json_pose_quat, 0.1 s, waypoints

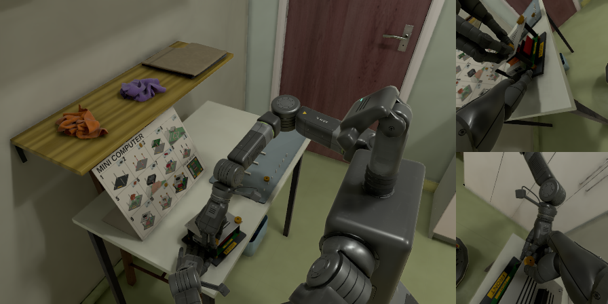R 396 100 98, 0 0 -100, 4 100 0, 15, tips 15 31 124, 24 60 125, 6 62 125, -10 41 57, -21 40 52. L 426 195 -10, 20 0 -98, -35 93 -7, 30, tips 55 -104 74, 27 -143 97, 4 -153 102, -18 -145 97, -40 -123 85. Base. Camera 43 653 990, 37 -67 -64, -87 -49 0
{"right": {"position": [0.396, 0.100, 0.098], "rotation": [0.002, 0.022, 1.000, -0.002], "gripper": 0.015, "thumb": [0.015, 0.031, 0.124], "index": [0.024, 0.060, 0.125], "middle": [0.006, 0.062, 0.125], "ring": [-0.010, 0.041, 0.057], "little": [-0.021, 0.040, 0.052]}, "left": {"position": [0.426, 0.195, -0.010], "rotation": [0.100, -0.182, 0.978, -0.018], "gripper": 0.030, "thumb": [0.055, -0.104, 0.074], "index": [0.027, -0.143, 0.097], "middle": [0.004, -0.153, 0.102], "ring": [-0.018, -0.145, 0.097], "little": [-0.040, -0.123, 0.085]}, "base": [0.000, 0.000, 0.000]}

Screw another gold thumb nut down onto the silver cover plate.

{"right": {"position": [0.396, 0.101, 0.097], "rotation": [0.002, 0.321, 0.947, -0.002], "gripper": 0.001, "thumb": [0.018, 0.057, 0.114], "index": [0.022, 0.049, 0.121], "middle": [0.005, 0.050, 0.120], "ring": [-0.010, 0.041, 0.056]}, "left": {"position": [0.422, 0.199, -0.023], "rotation": [0.087, -0.177, 0.980, 0.019], "gripper": 0.015, "thumb": [0.056, -0.104, 0.075], "index": [0.030, -0.134, 0.106], "middle": [0.007, -0.141, 0.114], "little": [-0.040, -0.122, 0.085]}}
